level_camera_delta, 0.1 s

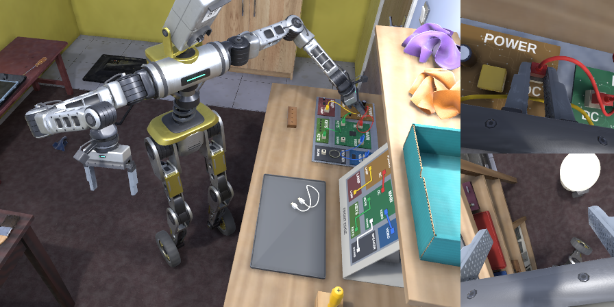R -319 826 703, 2 95 -31, -97 9 22, 110. L 592 1125 1406, 65 75 -13, -19 0 -98, 17. Base. Camera 1167, 0 70 71, 100 0 0

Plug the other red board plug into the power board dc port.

R499500500 L499498500500500500514 B500500500
